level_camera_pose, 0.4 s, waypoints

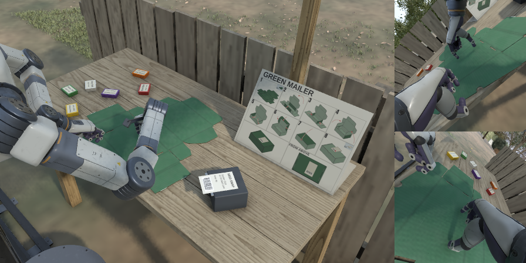R -214 927 1076, 0 100 0, -53 0 85, 55, tips 15 -1 124, 15 95 125, 6 44 74, -10 40 66, -21 39 59. L -402 918 1022, 10 99 7, -79 12 -60, 19, tips 16 -23 106, 17 -70 107, 6 -43 75, -10 -40 66, -21 -39 59. Base. Camera 956, 0 64 77, 100 1 0
R447732519500600500447500585055t500500500i500500500m500500500r500500500l500500500 L399729505510599507421512440019t500500500i500500500m500500500r500500500l500500500 B500500500

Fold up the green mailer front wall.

R446735519500600500447500585055 L399729506509599507421512440018
